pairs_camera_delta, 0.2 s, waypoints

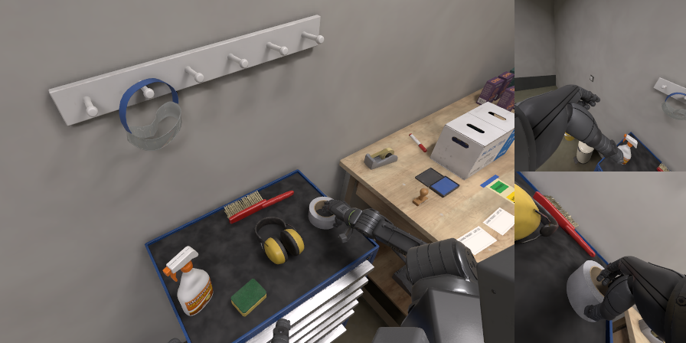R 259 164 1147, -9 45 89, -51 -79 35, 46, tips 12 10 105, 17 68 106, 4 69 106, -11 69 102, -23 71 92. L -24 153 292, -16 -13 98, 98 -16 14, 81, tips 13 10 103, 18 -89 104, 3 -90 105, -11 -90 102, -24 -88 86. Camera 977, -3 -71 -70

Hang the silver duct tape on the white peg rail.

R: position x=+1 y=+13 z=+12 grip=+1 thumb thumb_x=+0 thumb_y=+0 thumb_z=+0 index index_x=+0 index_y=+0 index_z=+0 middle middle_x=+0 middle_y=+0 middle_z=+0 ring ring_x=+0 ring_y=+0 ring_z=+0 little little_x=+0 little_y=+0 little_z=+0 | L: position x=+0 y=+0 z=+0 rotation rx=+0.1 ry=+0.0 rz=+0.0
